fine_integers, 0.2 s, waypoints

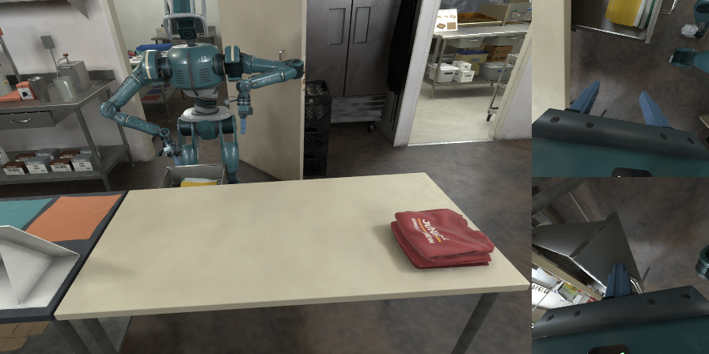R 306 -113 730, 60 39 -70, -79 13 -60, 0. L 347 251 944, 28 -8 -96, -96 -1 -28, 71. Base. Camera 1708 356 1524, -85 0 -53, 2 100 -5
30647,-11285,73042,-16729,16583,-2022,0,34705,25111,94424,-20976,21069,-3946,7090,0,0,0

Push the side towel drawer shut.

31146,-11341,73036,-16692,16518,-2085,35,34733,25133,94413,-20980,21068,-3937,7090,5,0,-2
